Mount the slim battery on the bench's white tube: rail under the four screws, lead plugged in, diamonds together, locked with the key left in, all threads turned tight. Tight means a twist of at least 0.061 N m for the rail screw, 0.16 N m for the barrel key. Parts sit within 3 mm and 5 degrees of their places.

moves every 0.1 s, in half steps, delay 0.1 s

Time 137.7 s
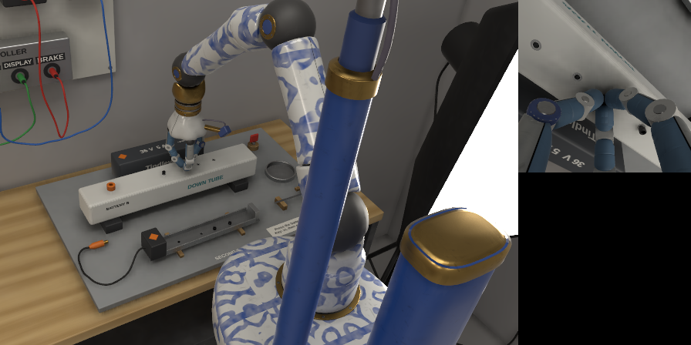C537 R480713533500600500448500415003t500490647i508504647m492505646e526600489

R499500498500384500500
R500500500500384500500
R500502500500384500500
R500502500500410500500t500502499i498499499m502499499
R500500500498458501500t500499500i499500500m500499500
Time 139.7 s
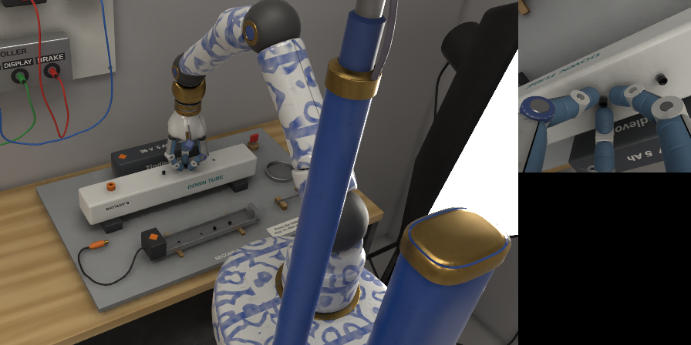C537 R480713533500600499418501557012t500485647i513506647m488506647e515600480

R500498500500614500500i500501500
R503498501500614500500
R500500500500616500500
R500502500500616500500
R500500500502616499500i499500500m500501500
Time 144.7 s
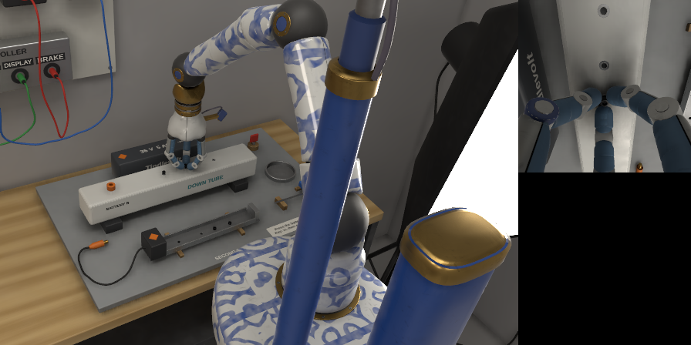C537 R480713533500600500493500400009t500487647i512505647m489505646e529601491

R502500499500616500500m501500500
R500500500500616500500t500499500
R500500500500616500500i499500500
R500500500500614500500t500501500i499500500
R500500500500614500500
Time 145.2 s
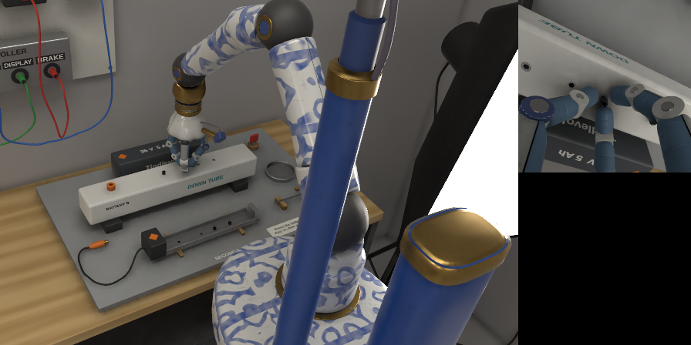C537 R480713533500600499404500472012t500485647i513507647m489506646e521599484

R500500500500616500500
R500500500500616500500
R500500500500616500500
R502500499500616500500
R502500499500616500500e469504476
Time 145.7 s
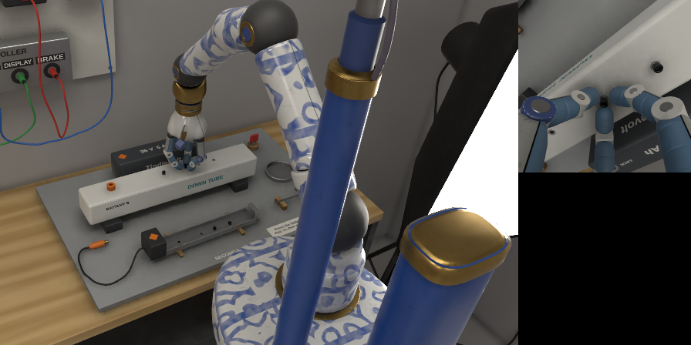C537 R480713533500600499432500573011t500486647i513507647m489506646e514599479

R500500500500614500500
R498500501500614500500
R500500500500616500500
R502500499500616500500
R502500499500616500500
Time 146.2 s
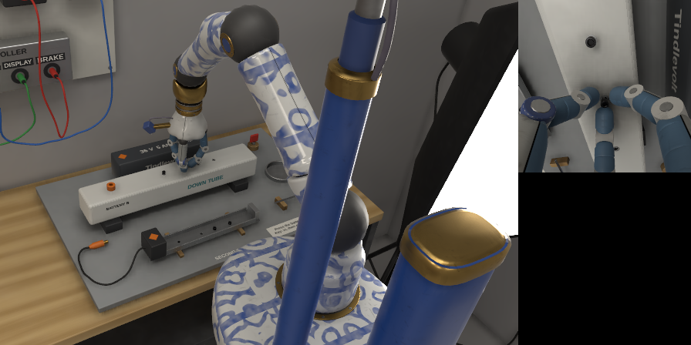C537 R480713533499600499524501597011t500486647i513507647m489506646e507601475

R500500500500616500500
R500500500500616500500t500499500i501500500
R500500500500616500500
R500500500500614500500t500506499i495498499m504498500
R500500500500614500500
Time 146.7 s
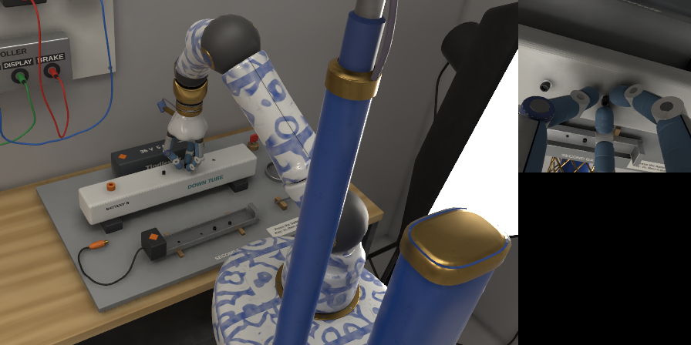C537 R480713533499600500598501521012t500485647i513507647m489506646e500604469

R500500500499590498500t500506500i495498500
R500500500499542498500t500501500i499500500m501499500
Rt500503498i495497497m504497497
hold
Ri495498497
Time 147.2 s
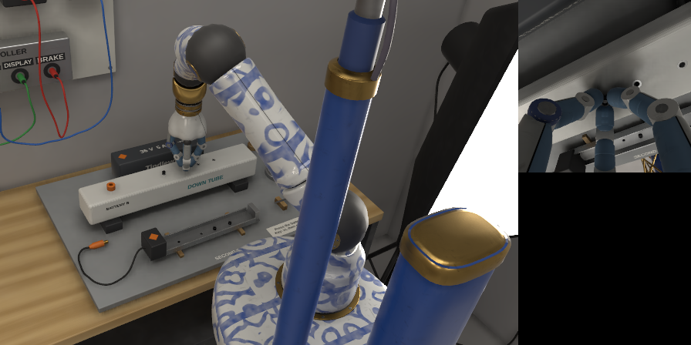C537 R480713533500600500592500460005t500490647i510505647m492505646e495606466

R500500500500474500500t500504498
R500500500500426500500
R500500500500394500500
R500500500501386502500e525486516
R500500500501384502500i497497498m504499498
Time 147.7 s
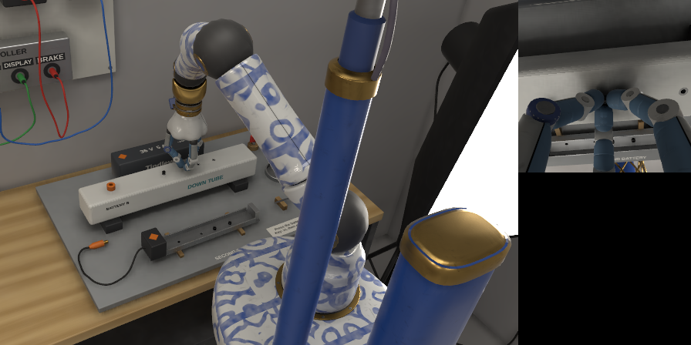C537 R480713533500600500598500518004t500490646i509506646m491504646e500604470

R500500500500384500500
R500500500500384500500
R500500500500384500500
R500500500500384500500i498496498
R500500500500384500500
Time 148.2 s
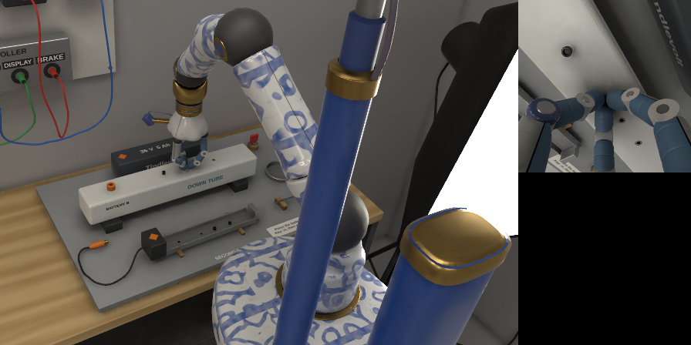C537 R480713533500600500528500596004t500491646i509506646m491504646e508601475

R500500500498384501500
R500500500497386499500
R500500500500386500500t500502499m505500499
R500500500500384500500
R500500500500384500500
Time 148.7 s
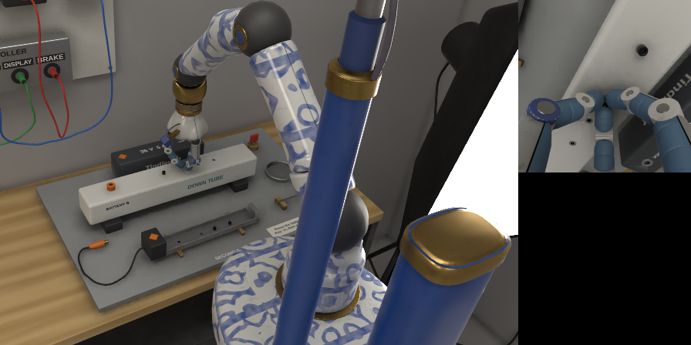C537 R480713533500600499427500568004t500491646i509505646m491505646e515599481

R500502500500386500500m505498498
R499500498500384500500
R499500498500384500500
R499502498499384498500
R500502500499386498500e519504517
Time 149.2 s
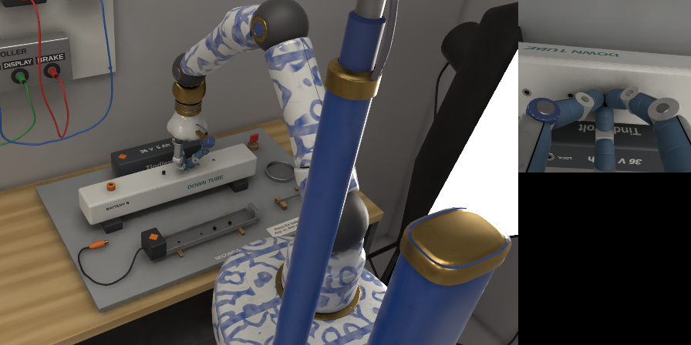C537 R480713533500600500403500475004t500490646i509504646m492505646e521599485

R500502500498384501500i498499499
R502500499498384501500
R502500499500384500500
R499502498500386500500
R500502500500386500500
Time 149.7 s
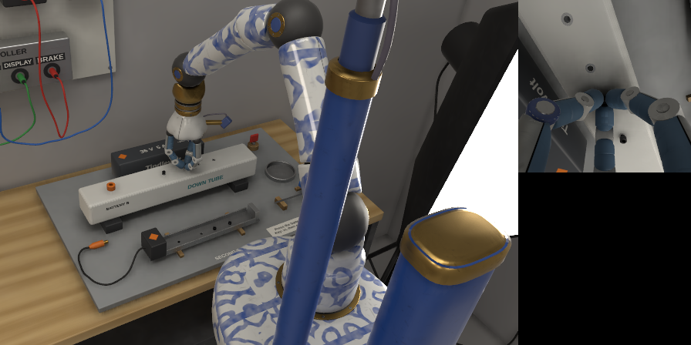C537 R480713533501600500479500402004t500490646i509505646m492505646e528601490

R500500500500384500500
R502500499500410500500t500502499i499499500m502499499
R502502499500458500500t500499500i499500500m499500500
R500502500500516500500i501500500
R500500500498574501500t500498500i502501500m499501500
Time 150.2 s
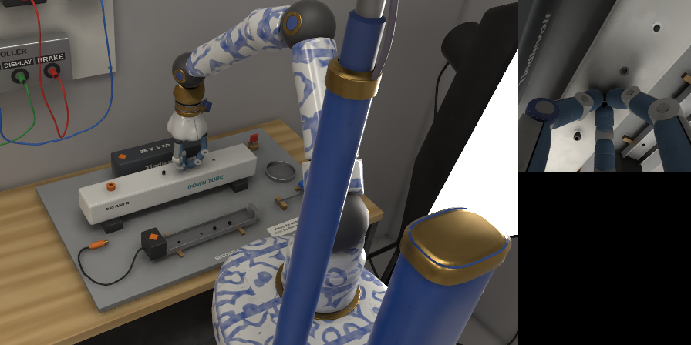C537 R480713533501600500559500419005t500489647i510505646m491505647e534603495

R500500500500606500500t500498500m498501500
R500500500500614500500
R500500500500616500500i499500500m499501500
R500500500500616500500t500499500
R500500500502618499500
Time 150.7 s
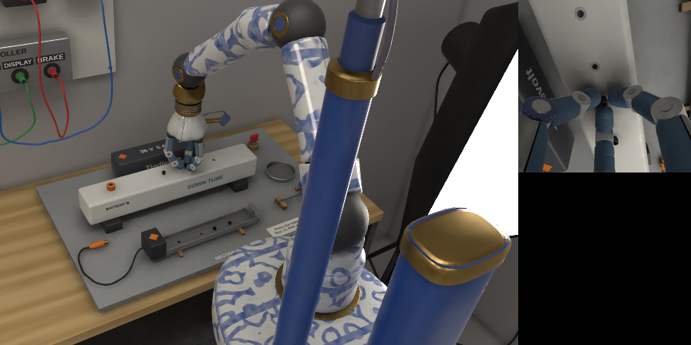C537 R480713533500600499472500404009t500487646i511506646m490506646e528601490

R500500500500616500500e468496474
R500500500500616500500
R500498500500616500500
R501498502500614500500
R501500502500614500500
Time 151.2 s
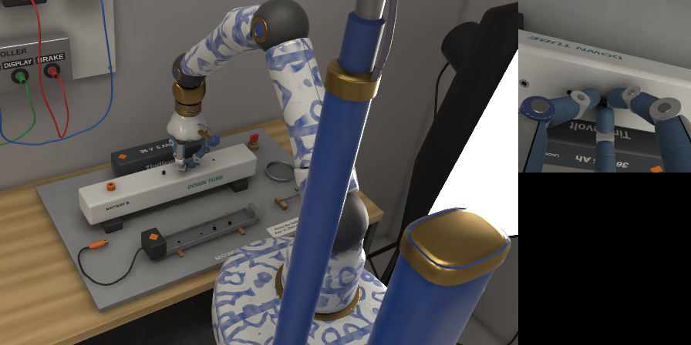C537 R480713533500600499400500494009t500486646i510506646m490506646e519599483

R500500500500616500500i501500500m498500500
R500500500499616498500i501501500
R500500500500616500500
R500500500500614500500i501501500
R502500499500614500500
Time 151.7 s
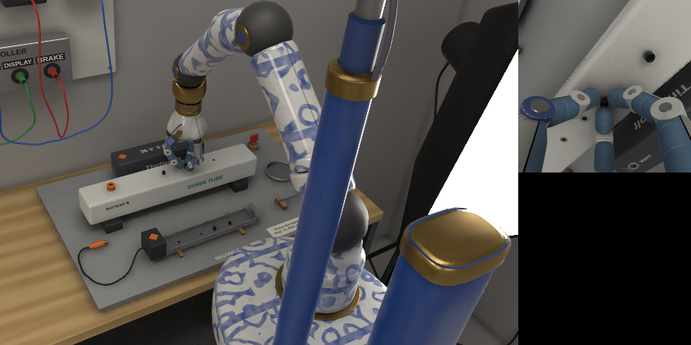C537 R480713533500600499441501580011t500486646i511506646m488506646e513600479

R500500500500616500500
R500500500500616500500
R500500500500616500500
R501500497500616500500
R502498499502614499500m500501500
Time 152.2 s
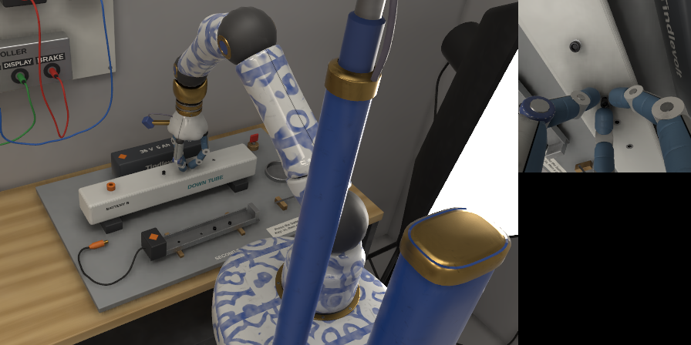C537 R480713533499600499555501584011t500486646i512507646m488506646e505602473

R500500500502616499500
R500500500500616500500e464516476
R500500500500616500500t500505500i497498500m504498500
R500500500500616500500
R500500500500588500500t500505500i497498500m504497500
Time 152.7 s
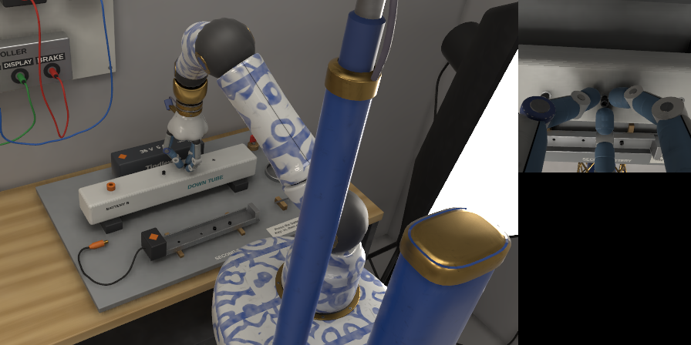C537 R480713533499600500600501500010t500487646i511506646m488507647e498605468

R500500500500540500500t500499500i500501500m504497500
R500500500500510500500t500502499i498499499m502499499
Rt500505498i495497497m504497497
Rt500505498m503498497
R500500500500474500500m504497497
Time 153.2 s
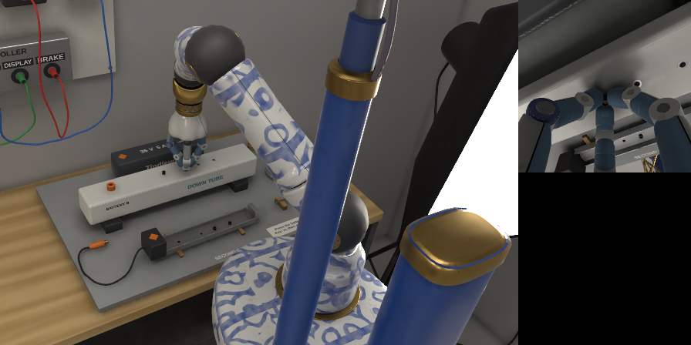C537 R480713533499600500592501460005t500490647i510505646m492505647e495607466

R502500499500428500500
R502500499500398500500t500504498i495497498m505497498
R501500502500390500500m505498498
R501500502500388500500t500505497i495496497m506498497
R500500500500388500500
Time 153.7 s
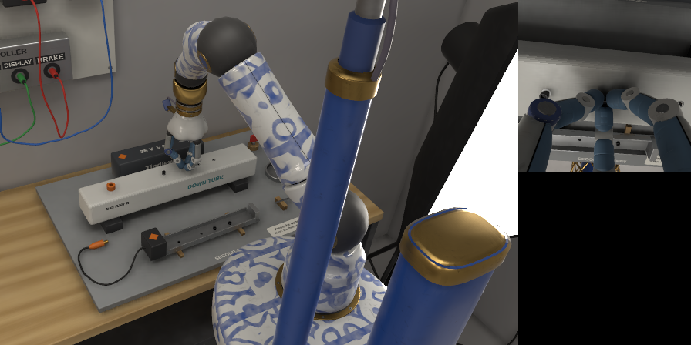C537 R480713533500600500597501526004t500490647i509506646m491504646e500604470

R500500500500388500500m507498496
R500500500500388500500i495495497m507498497
R500500500500388500500
R500500500498388501500
R500500500498388501500
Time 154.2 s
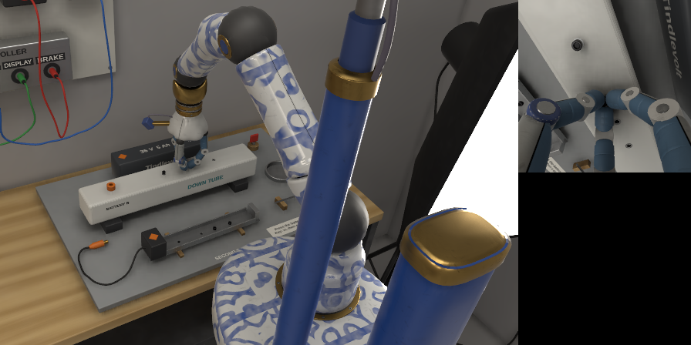C537 R480713533500600500523500597003t500491646i509505646m492504646e508601475

R500500500500388500500
R498500501500388500500e518498515
R498500501500388500500
R500500500500388500500
R500500500500388500500
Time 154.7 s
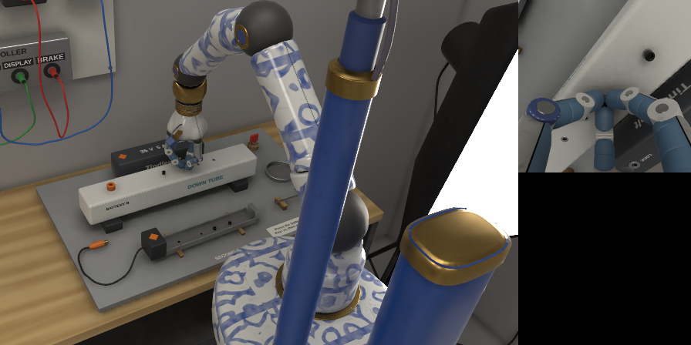C537 R480713533500600500419500558003t500490646i509505646m492504646e516599481

R499500498500388500500
R500500500499388498500
R500500500499388498500
R499500498498388501500
R502500499498388501500
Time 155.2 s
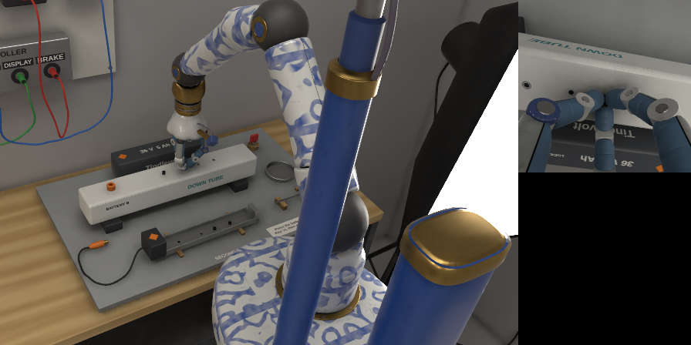C537 R480713533501600500410501456003t500490646i509505646m492504646e523600486

R500502500500388500500
R499502498500386500500
R502500499500388500500
R502500499500390500500
R500500500500388500500
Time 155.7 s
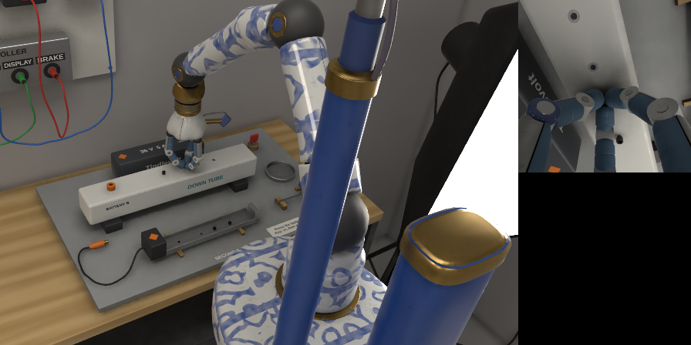C537 R480713533501600500496500400003t500490646i509504646m492505646e530601492

R500500500500406500500
R500498500500440500500
R500496500498466501500
R501494502498480501500
R500490500500488500500
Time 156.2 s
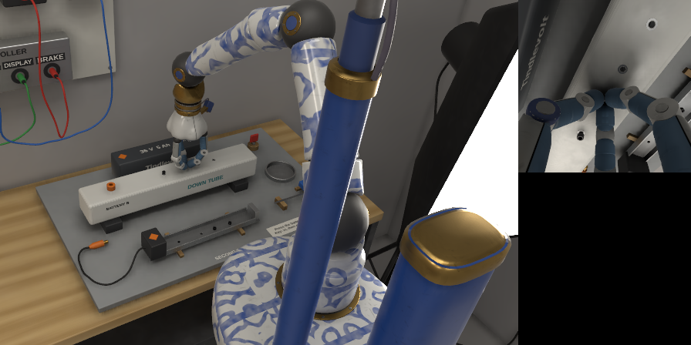C537 R480712533500600500557500418003t500490646i509504646m493505646e534603495

R500488500
R502486495500508500500
R505484488500522500500
R511486474500542500500e493474467
R514492460500566500500
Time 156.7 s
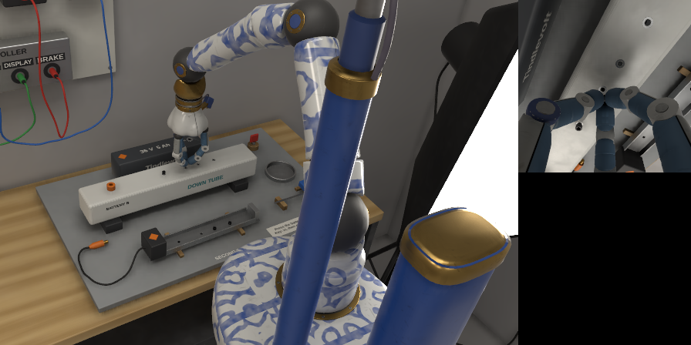C537 R481709531500600500549500413003t500490646i509504646m493505646e534599490

R516498450500584500500t500505498i494498497m506496496
R519504448500592500500
R520504445500596500500
R519504444500596500500
R520506445499592498500
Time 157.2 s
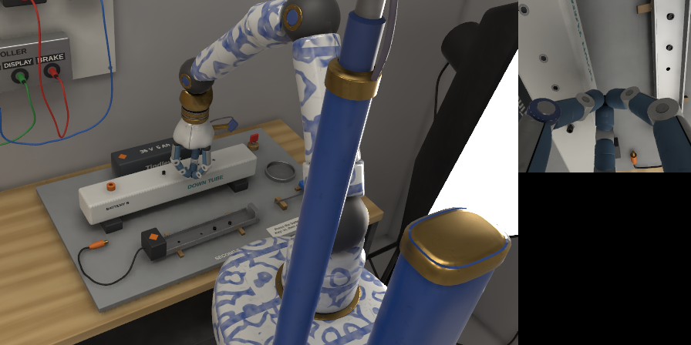C537 R486709517500600500469500405003t500491646i509505646m493504646e532591477

R521510447499588498500
R518520449500572500500
R517534452498548501500
R517546456497526499500i494496496m505497497
R514552463499510498500
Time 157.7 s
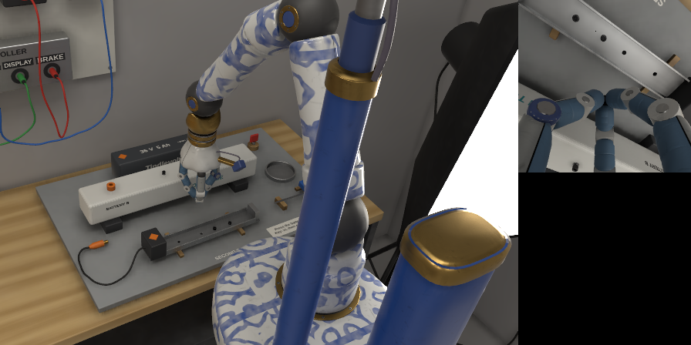C537 R490714504500600500419500441003t500491646i509505646m492504646e530588471

R510546469500502500500
R507532480
R506516490
R502506495
hold
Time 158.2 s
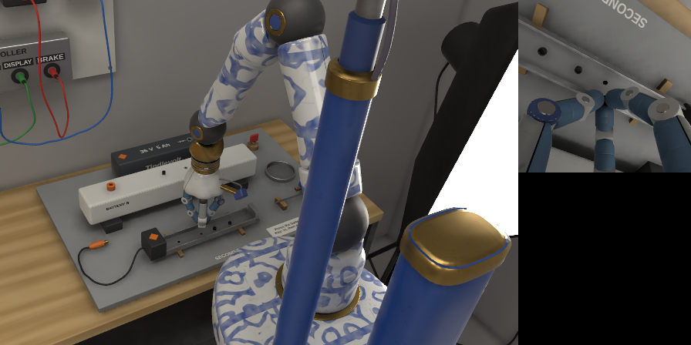C537 R493725497501600500416500445003t500491646i509504646m492504646e525591473

hold
hold
R501506502
R501512502
R500520500
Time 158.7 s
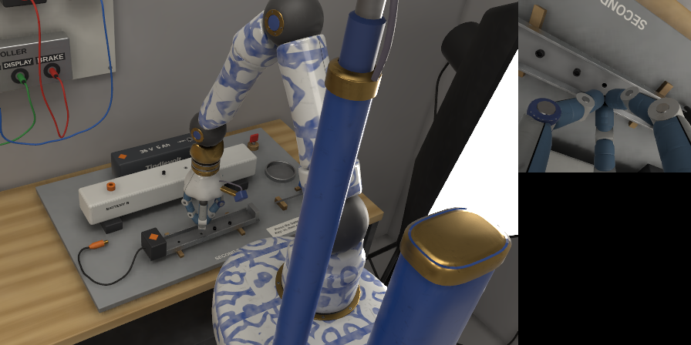C537 R493726497501600499417500445003t500491646i509504646m492504646e524592474

R500524500
R503520501
R501514502501498502500
R500510500
R500504500500500500500
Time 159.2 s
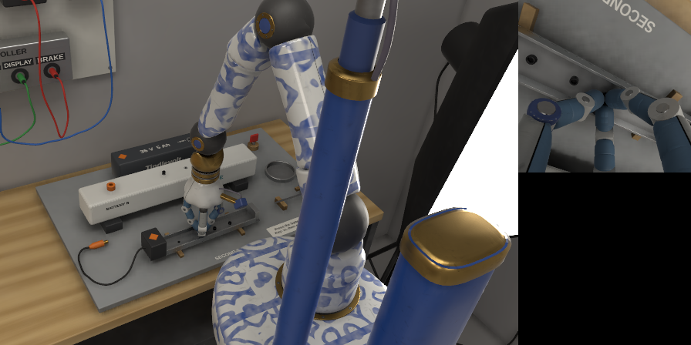C537 R493731497500600500417500444003t500491646i509504646m492504646e521594477

R500500500
R500500500
hold
hold
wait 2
R500502500t500504498i496497498m504498498
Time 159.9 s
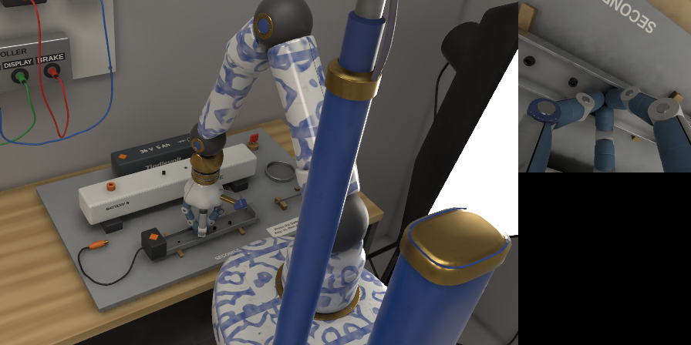C537 R493731497500600500417500444003t500491646i509504646m492504646e521595477

Rt500501499i499499499m502499499
Rt500499500i501500500m499500500
Rt500499500i501501500m498501500
Rt500499500i502501500
Rt500499499m497501500
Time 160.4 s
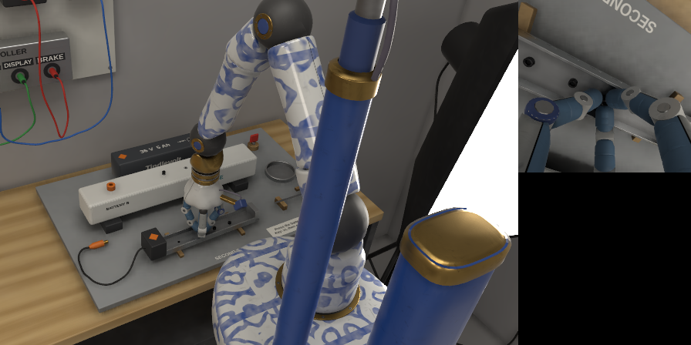C537 R493731497500600500417500444005t500488647i509505645m492505645e521595477

hold
Rt500499500i503501501m497501501
R500498500m497501501
R500488500i504502501m496501501
R500478500500502500500t500499500i505502501m495502502
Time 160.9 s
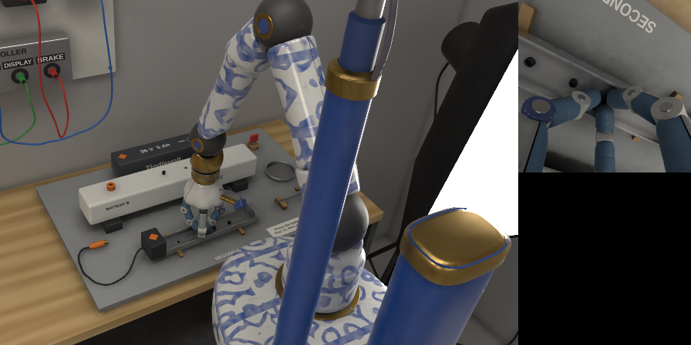C537 R493730497500600500417500444009t500487647i512506646m489506645e522594477

R499478503500514500500t500498500i502501501m497502501
R497480504500530500500
R491476509500554500500
R489466513500576500500
R486458517500594500500
